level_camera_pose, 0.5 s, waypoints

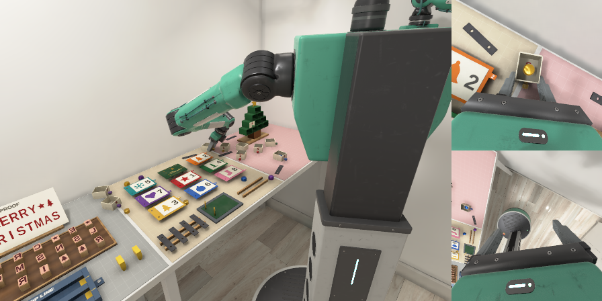R 719 122 1000, 0 100 0, 98 0 -20, 110. L -115 575 1261, -46 86 22, 46 1 89, 47. Base. Camera 1366, -2 43 90, 100 6 0
R680531500500600500598500480110 L471644565454586522546501589047 B500500500

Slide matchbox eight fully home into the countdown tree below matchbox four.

L474631564455586523546501589044
